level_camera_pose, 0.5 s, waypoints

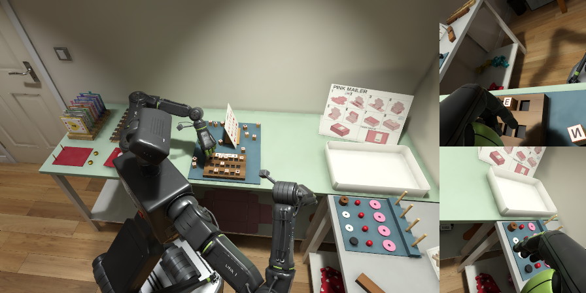R 243 816 493, 0 100 0, 78 0 62, 96, tips 15 -12 123, 21 106 124, 4 106 125, -13 107 122, -28 104 102. L -96 1016 927, 1 100 2, -49 -1 87, 16, tips 15 -25 124, 16 -68 126, 6 -44 74, -10 -41 65, -21 -39 60. Base. Camera 1107, -2 72 70, 100 2 0
R561704373500600500578500562096t500500500i500500500m500500500r500500500l500500500 L476754482501600502451499587016t500500500i500500500m500500500r500500500l500500500 B500500500

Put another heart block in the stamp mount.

L458759487500600500415500552015m500501500r500501500
